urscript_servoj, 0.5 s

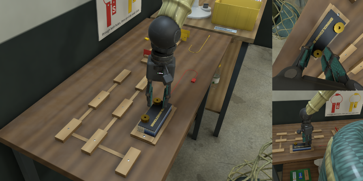R joints 134 -4 46 113 -49 -40 148, 554 152 61, 0 0 -100, 94 34 0, 36. Torso joints 556. Camera 340 752 580, 35 -71 -61, -89 -46 3
servoj([2.3353, -0.0617, 0.7977, 1.9766, -0.8542, -0.7019, 2.5894])
rq_move(173)
set_torso([0.556])

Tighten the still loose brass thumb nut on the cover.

servoj([2.1715, 0.0731, 0.9564, 1.9757, -1.1137, -0.8914, 1.6163])
